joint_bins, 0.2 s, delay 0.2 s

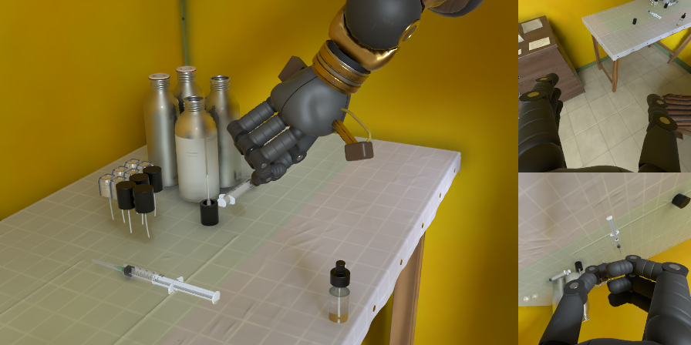R joints -36 66 106 20 -45 15, 407 -581 163, 46 -31 -83, 84 46 29, 0, tips 0 0 145, 23 11 109, 0 12 108, -23 11 109. L joints 34 29 58 79 -89 -2, 663 336 293, 28 -77 -58, -96 -26 -12, 126, tips 0 76 145, 23 -74 147, 0 -74 147, -23 -74 147. Torso joints 906. Camera 605 60 455, -27 -88 -40, -96 30 -1

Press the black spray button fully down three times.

134 115 141 128 98 94 0 128 128 128 128 128 128 128 128 128 128 128 128 126 129 131 129 128 129 255 128 128 128 128 128 128 128 128 128 128 128 128 128
